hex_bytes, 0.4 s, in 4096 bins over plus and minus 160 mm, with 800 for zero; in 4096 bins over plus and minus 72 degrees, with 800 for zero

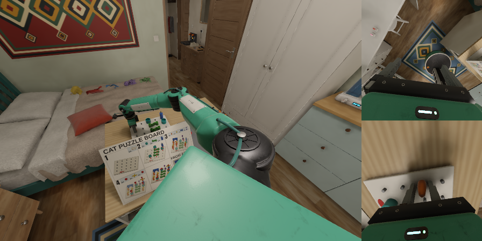R -338 659 607, -1 100 -1, -42 0 91, 35. L -643 249 -195, 0 100 0, 57 0 82, 110. Base. Head -55 43. Camera 696, 0 68 73, 100 0 0

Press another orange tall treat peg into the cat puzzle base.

7307F253C7FF7FE7E3AF8804800802800800800000800800800800800
